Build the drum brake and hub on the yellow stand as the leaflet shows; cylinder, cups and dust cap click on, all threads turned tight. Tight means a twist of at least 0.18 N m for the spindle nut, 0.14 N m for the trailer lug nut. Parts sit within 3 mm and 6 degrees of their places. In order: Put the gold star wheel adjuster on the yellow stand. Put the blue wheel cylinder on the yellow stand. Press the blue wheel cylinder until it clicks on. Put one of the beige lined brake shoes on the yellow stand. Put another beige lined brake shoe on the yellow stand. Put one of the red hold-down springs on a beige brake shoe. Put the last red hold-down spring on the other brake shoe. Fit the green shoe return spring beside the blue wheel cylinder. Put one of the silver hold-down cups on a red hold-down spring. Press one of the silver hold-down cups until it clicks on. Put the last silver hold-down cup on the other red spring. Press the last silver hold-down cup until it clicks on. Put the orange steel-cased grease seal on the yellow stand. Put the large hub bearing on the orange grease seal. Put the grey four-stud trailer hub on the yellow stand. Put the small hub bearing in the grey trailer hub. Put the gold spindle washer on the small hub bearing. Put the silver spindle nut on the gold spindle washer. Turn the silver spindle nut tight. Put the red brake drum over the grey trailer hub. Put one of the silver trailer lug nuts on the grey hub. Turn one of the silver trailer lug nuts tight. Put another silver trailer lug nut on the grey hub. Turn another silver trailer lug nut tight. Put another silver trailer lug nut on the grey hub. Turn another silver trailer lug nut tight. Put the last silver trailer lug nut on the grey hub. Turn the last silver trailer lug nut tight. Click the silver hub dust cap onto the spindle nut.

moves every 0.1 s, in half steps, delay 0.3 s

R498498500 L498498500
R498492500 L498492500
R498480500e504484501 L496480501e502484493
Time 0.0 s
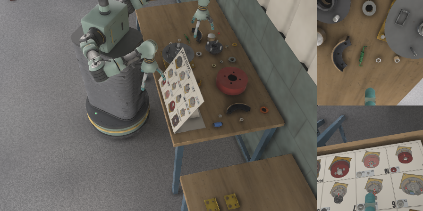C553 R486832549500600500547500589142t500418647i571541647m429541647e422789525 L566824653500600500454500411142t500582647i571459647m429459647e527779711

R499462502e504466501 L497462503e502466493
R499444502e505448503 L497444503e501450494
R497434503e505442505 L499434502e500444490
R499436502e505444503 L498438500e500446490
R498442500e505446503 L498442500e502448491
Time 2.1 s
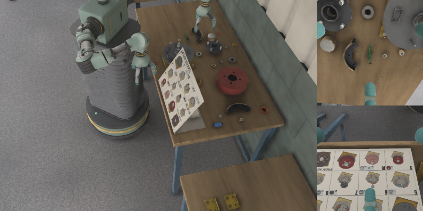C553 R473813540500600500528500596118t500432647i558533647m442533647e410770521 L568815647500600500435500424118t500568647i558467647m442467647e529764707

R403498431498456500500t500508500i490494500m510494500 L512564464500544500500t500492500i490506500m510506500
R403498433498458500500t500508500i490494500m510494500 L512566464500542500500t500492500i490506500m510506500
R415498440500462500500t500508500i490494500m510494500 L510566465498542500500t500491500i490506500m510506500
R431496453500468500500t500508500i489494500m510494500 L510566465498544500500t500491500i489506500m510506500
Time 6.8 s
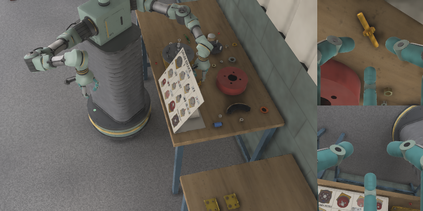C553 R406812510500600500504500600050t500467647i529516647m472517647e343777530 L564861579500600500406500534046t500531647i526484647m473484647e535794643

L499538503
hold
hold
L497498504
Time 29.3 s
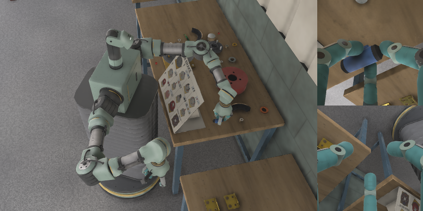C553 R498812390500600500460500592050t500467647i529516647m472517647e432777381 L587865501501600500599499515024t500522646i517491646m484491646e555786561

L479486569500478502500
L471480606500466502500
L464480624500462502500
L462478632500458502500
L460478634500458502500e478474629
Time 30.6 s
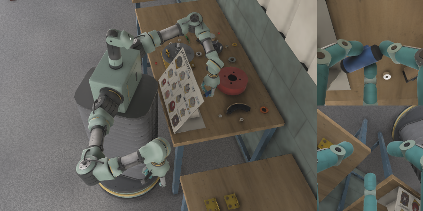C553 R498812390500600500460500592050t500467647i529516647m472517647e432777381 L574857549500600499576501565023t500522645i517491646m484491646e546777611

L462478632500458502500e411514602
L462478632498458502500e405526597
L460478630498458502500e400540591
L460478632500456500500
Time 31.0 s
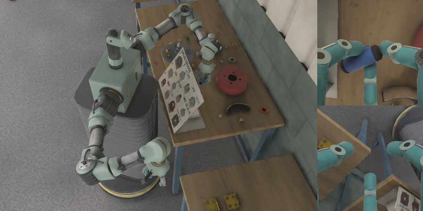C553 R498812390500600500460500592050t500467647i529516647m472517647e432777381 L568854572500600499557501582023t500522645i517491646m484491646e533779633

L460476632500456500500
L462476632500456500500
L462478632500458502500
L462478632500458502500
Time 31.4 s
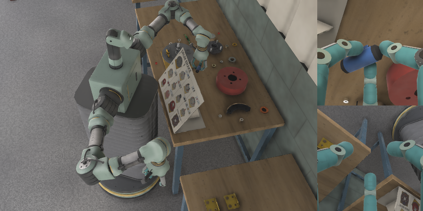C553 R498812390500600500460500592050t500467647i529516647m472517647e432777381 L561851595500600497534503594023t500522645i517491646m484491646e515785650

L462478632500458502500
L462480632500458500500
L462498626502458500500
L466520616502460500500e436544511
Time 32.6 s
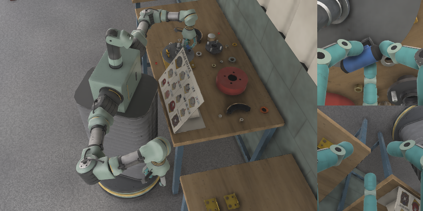C553 R498812390500600500460500592050t500467647i529516647m472517647e432777381 L548856645501600497478504597023t500522645i517491646m484491646e480810663

hold
hold
L498496498
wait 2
L500502498
L502510500498502500500
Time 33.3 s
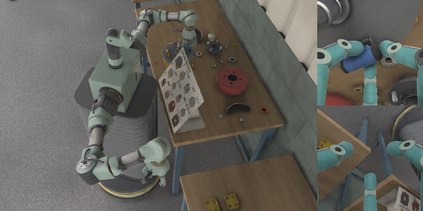C553 R498812390500600500460500592050t500467647i529516647m472517647e432777381 L548856645501600497478503597023t500522645i517491646m484491646e480810663

L502518500
L500520500
L498514500
hold
L496500498
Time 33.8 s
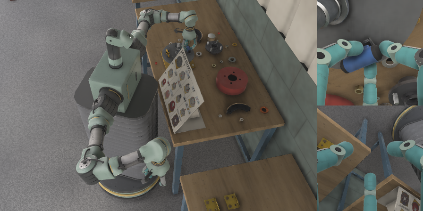C553 R498812390500600500460500592050t500467647i529516647m472517647e432777381 L548858645501600496479504598023t500522645i517491646m484491646e480811663

hold
Li489502496m510503496
hold
Lt500497499i494501498m505501498
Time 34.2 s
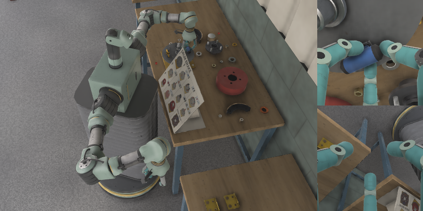C553 R498812390500600500460500592050t500467647i529516647m472517647e432777381 L548859645501600496479504598023t500522646i517491646m484492646e480811663

Lt500501500i500501500m500501500
L498496498t500502500i501499500m499499500
L498490500t500503500i502498500m498498500
L498480498t500503500i503498500m497498500
L498470496t500504500i507496500m493496500
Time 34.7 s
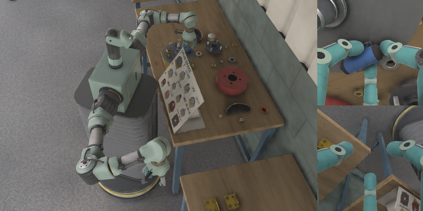C553 R498812390500600500460500592050t500467647i529516647m472517647e432777381 L548859645501600496479504598025t500523646i517491646m483492646e480811663

L499466488t500502500i506496500m494496500
L501468480
L503476478t500501501
hold
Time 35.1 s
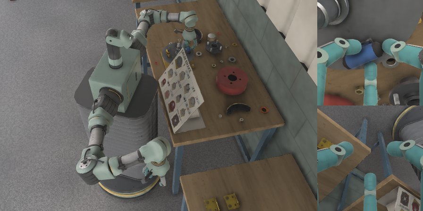C553 R498812390500600500460500592050t500467647i529516647m472517647e432777381 L548857645501600496479504598033t500527646i521489646m479489646e480810663

Lm499499500
hold
hold
Lt500495500i496501501m504502501
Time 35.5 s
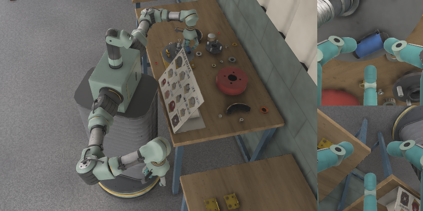C553 R498812390500600500460500592050t500467647i529516647m472517647e432777381 L549853641501600496479504598041t500529647i525486646m475486646e482808663

hold
Lt500494500i496502500m504502500
Lt500495500i495503500m505503500
Lt500495500i495503500m505503500
Lt500495500i495503500m505503500
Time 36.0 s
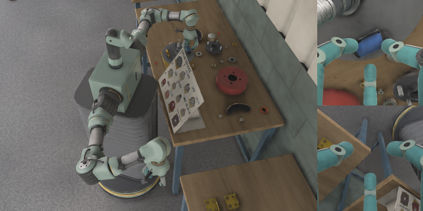C553 R498812390500600500460500592050t500467647i529516647m472517647e432777381 L549853641501600496479504598035t500525647i522487647m478487647e482808663

Lt500495500i495503500m505503500
Lt500495500i495503500m505503500
Lt500495500i495503500m505503500
Lt500495500i495503500m506503500
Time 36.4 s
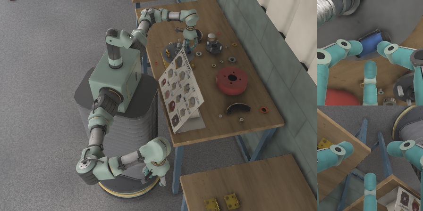C553 R498812390500600500460500592050t500467647i529516647m472517647e432777381 L549853641501600496479504598022t500518647i517490647m483491647e482808663

Lt500495498i494504497m507504497
Lt500484491i480512486m521512486
L498504500t500494497i492505495m508505495
L498516500t500494497i492505495m509505495
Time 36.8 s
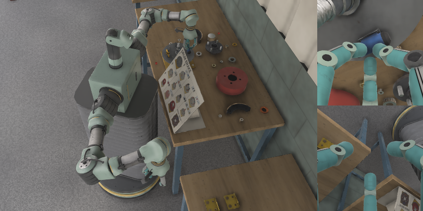C553 R498812390500600500460500592050t500467647i529516647m472517647e432777381 L549853641501600496479504598006t500511646i510494647m490495647e482808663

L496526500t500500501i500500501m501500501
L496530500m501500500
L496532500t500497499i495503497m505503497
L496532500t500490495i486508490m514508490
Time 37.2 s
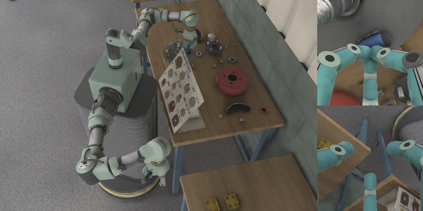C553 R498812390500600500460500592050t500467647i529516647m472517647e432777381 L549855641501600496479504598000t500507644i507496644m494496645e482809663

Lt500485492i480511485m520511485
Lt500481489i475514480m524514480
Lt500478486i472516475m528517475
Lt500476484i470517472m529517472
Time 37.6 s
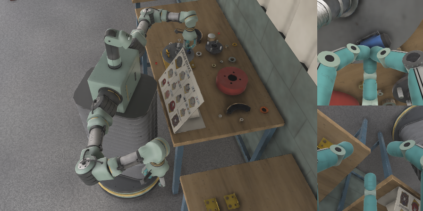C553 R497812389500600500460500592050t500467647i529516647m472517647e433776381 L549855642502600497479503598000t500507643i506497644m495497644e482808663

L496524498t500477484i471516473
L496496498t500485491i479512483m521512483
L498466494496504502500t500501500i497501497m503502497
L511442475498520502500t500513504i511493503m488493503
L526428455500538500500t500514503i512492503m487492503
L540448428500558500500
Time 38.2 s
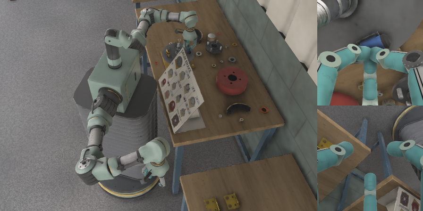C553 R498812390500600500461500592050t500467647i529516647m472517647e432777381 L549855641501600497479503598000t500507643i506498643m495497644e482808663

L554476411500572500500
L559498403500578500500t500501500
L563504401500580498500
L559506399500580498500
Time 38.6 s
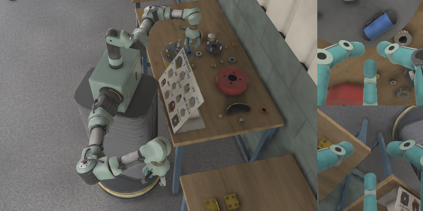C553 R498812390500600500460500592050t500467647i529516647m472517647e432777381 L553846635500600496497504600022t500520646i516491646m484491646e489802662

L557506399500580498500e596440447
L555506397500580498500
L557504397500580498500
L557506397500580498500
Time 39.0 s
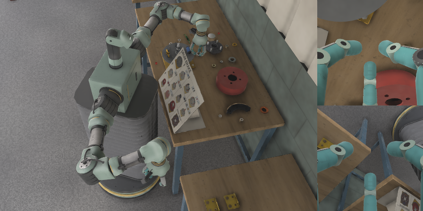C553 R498812390500600500460500592050t500467647i529516647m472517647e432777381 L564846618498600497543503590026t500521646i518490647m482489647e504791656

L557506397500580498500
L555506397500580498500
L555506399500580498500
L555506399498580498500
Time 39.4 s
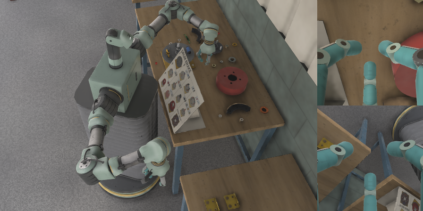C553 R498812390500600500460500592050t500467647i529516647m472517647e432777381 L574848600498600499580503560026t500521646i518490647m482489647e520783646

L555506397498580498500
L555506397498580498500
L555506397500580498500
L557506399500582498500
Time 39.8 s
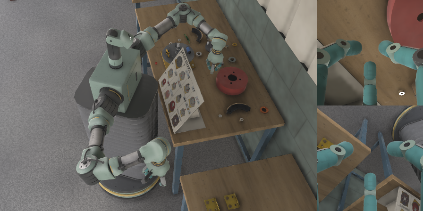C553 R498812390500600500460500592050t500467647i529516647m472517647e432777381 L584849583498600500599502516026t500521646i518490647m482489647e534779631

L555506399500582498500
L555506399498582498500
L555504399498580498500
L555506399498580498500
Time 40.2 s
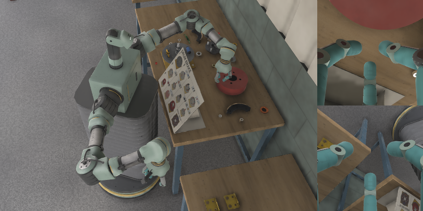C553 R498812390500600500460500592050t500467647i529516647m472517647e432777381 L594851565498600500595502468026t500521646i518490647m482489647e546778613

L555506401498580498500
L548506412498572498500
L540504426498560498500
L524500455498538498500
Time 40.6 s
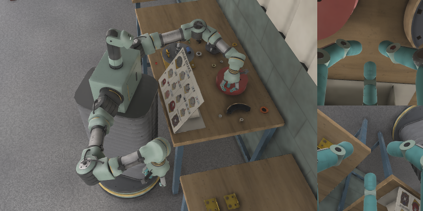C553 R498812390500600500460500592050t500467647i529516647m472517647e432777381 L605853545499600501565501424026t500521646i518490647m482489647e554780588

hold
L500498498500506498500
hold
hold
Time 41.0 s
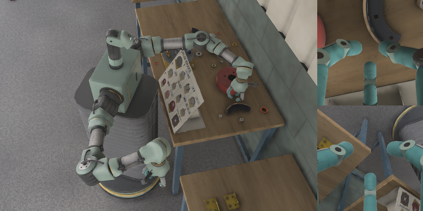C553 R498812389500600500460500592050t500467647i529516647m472517647e432777381 L612854532499600500537500407026t500521646i518490647m482489647e556783574

hold
L498496502
L498500504
L498520506
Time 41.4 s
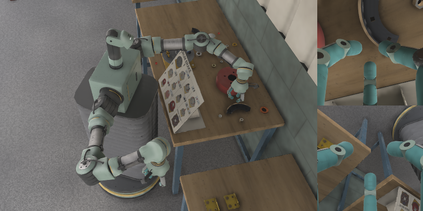C553 R498812390500600500460500592050t500467647i529516647m472517647e432777381 L612854532500600500536500407026t500521646i518490647m482489647e556783574

L500544508
L500566508
L500576508
L498570506498500498500
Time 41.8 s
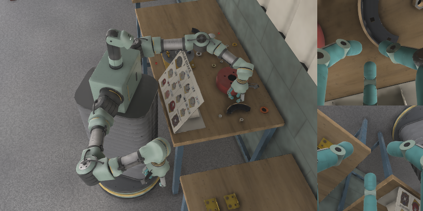C553 R498812390500600500460500592050t500467647i529516647m472517647e432777381 L612854532500600500536500407026t500521646i518490647m482489647e556784574

L498556506
L496532504
hold
L496502502
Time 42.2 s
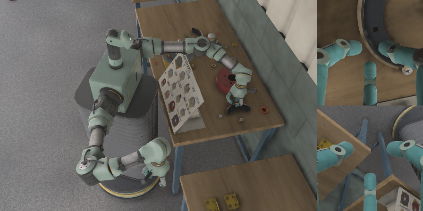C553 R498812390500600500460500592050t500467647i529516647m472517647e432777381 L612867533500600500536500407026t500521646i518490647m482489647e556791574

hold
hold
hold
hold
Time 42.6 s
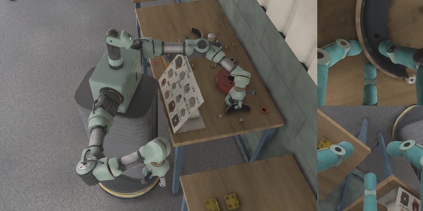C553 R498812390500600500460500592050t500467647i529516647m472517647e432777381 L612871533500600500536499407026t500521646i518490647m482489647e556794574

L498498506
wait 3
Lt500496500i497502500m504502500
Lt500495500i496503500m505503500
Lt500495500i496503500
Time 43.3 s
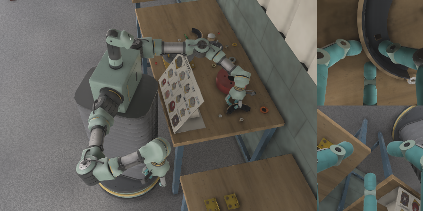C553 R498812390500600500460500592050t500467647i529516647m472517647e432777381 L612871534500600499536499407026t500521646i518490647m482489647e556794575

Lt500495500i495503500m505503500
Lt500495500i495502500m505503500
Lt500495500i495503500m500500499
Lt500494497i491505495m509506495
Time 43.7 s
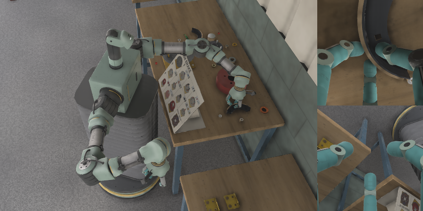C553 R498812390500600500460500592050t500467647i529516647m472517647e432777381 L612871534500600500536499407016t500516646i514492647m486492647e556794575

Lt500479487i475515480m527517479
Lt500467474i464522461m539524461
L496496502t500464469i466523459m536524459
L496494502t500464471i464523458m536524458
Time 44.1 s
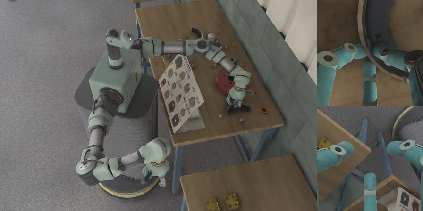C553 R498812390500600500460500592050t500467647i529516647m472517647e432777381 L612871534500600500536499407003t500512646i505494644m494494644e556794575

L496488502t500465472
L496478502m535524458
L496468502
L498458502
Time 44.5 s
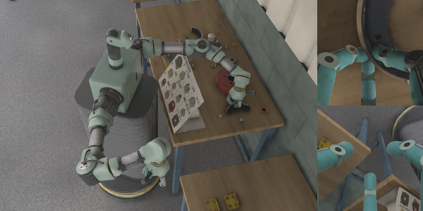C553 R498812390500600500460500592050t500467647i529516647m472517647e432777381 L612871534500600500536500407001t500511645i505494643m496494643e556794575

L496450502
L496448504
L496462504
hold
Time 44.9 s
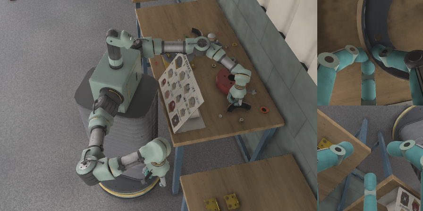C553 R498812390500600500460500592050t500467647i529516647m472517647e432777381 L612867534500600500536500407001t500511645i505494643m496494643e556792575

L498492502
hold
hold
hold
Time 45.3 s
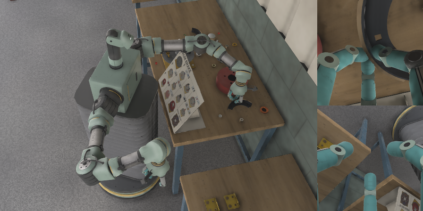C553 R498812390500600500460500592050t500467647i529516647m472517647e432777381 L612861534500600500536500407001t500511645i505494643m496494643e556788576

L494468504500494500500
L490442504500484500500
L482430509500460498500
L475440511500438498500
L467452516500422498500
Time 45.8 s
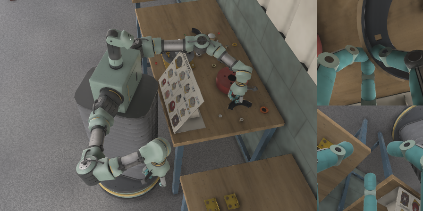C553 R498812390500600500460500592050t500467647i529516647m472517647e432777381 L612861534500600500536500407001t500511645i505494644m496494643e556787576

L463460518500416500500
L459464520500414500500
L457468518500414500500e490470533
L457468518500414500500
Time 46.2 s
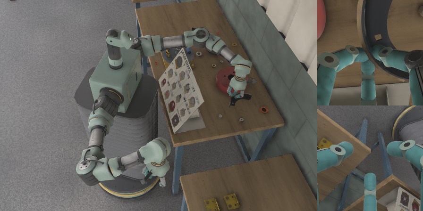C553 R498812390500600500460500592050t500467647i529516647m472517647e432777381 L608850535501600500568500426001t500511645i505494643m496494643e554779583

L457468518500414500500
L457468518500414500500
L457468520500414500500
L457468520500414502500
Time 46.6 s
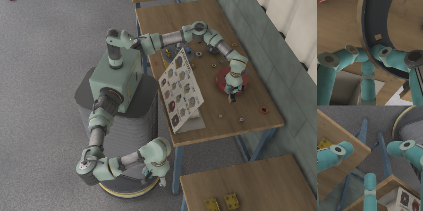C553 R498812390500600500460500592050t500467647i529516647m472517647e432777381 L602845538501600501593500463001t500511645i505494643m496494643e553775588

L457468520500414502500
L457470520500414502500
L457470518502414500500
L457468518502414500500
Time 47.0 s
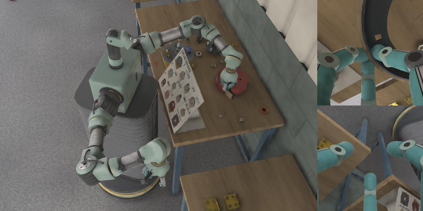C553 R498812390500600500460500592050t500467647i529516647m472517647e432777381 L595840541500600501599500513001t500511645i505494643m496494643e550771595

L457468518500414502500
L457468520500414502500
L457470520500414502500
L457470520500416502500
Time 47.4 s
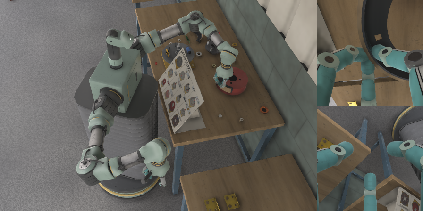C553 R498812390500600500460500592050t500467647i529516647m472517647e432777381 L588836544499600501580500560001t500511645i505494643m496494643e548769601

L459470518500420500500
L471478513500444500500
L484486507500470500500
hold
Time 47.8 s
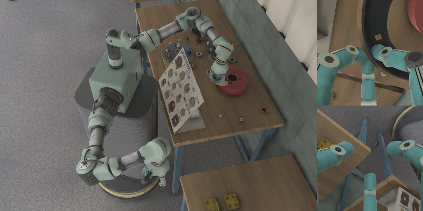C553 R498812390500600500460500592050t500467647i529516647m472517647e432777381 L581831547498600500541501591001t500511645i505494643m496494643e545767607

hold
hold
hold
B498502499
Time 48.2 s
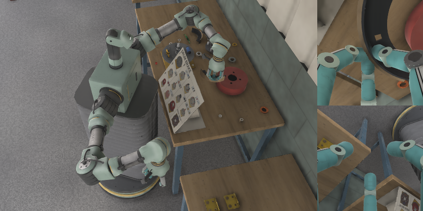C553 R498812390500600500460500592050t500467647i529516647m472517647e432777381 L577829548498600499517501599001t500511645i505494643m496494643e544767610

B493508495
B486518490
L495494510500500500500 B479528485
B472536481
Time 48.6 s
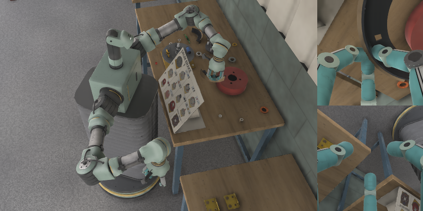C553 R498813390500600500461500592050t500467647i529516647m472517647e430777382 L577829548498600500517501599001t500511645i505494643m496494643e543767611

L495496512 B466542477
B463547474
B461550472
B460552472
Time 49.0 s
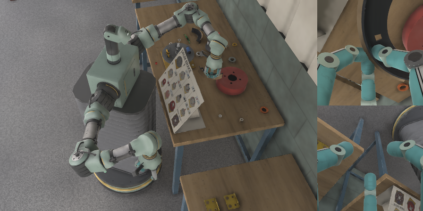C553 R485812403500600500465500594050t500467647i529516647m472517647e416777400 L572829557498600500522501598001t500511645i505494643m496494643e541767624

B460551472
B463549473
B466544476
B470538479
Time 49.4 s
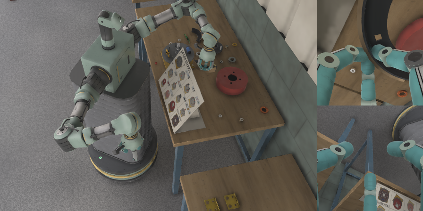C553 R465812425500600500473500596050t500467647i529516647m472517647e396777429 L565828572498600500530501595001t500511645i505494643m496494643e540767640

B475531483
B482522488
B490512493
B496505497
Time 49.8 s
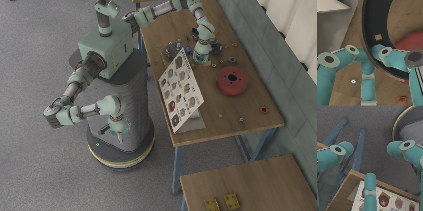C553 R450812446500600499480501598050t500467647i529516647m472517647e383777452 L560829586498600500536501593001t500511645i505494643m496494643e540767653

B494507496
B487514492
B478523486
B470531482
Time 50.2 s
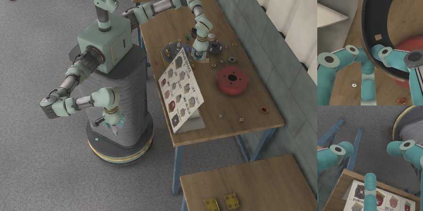C553 R446812451500600500482500598050t500467647i529516647m472517647e380777458 L559829588498600500538501592001t500511645i505494643m496494643e540767656

B463538478
B459543475
B456546473
B455548472
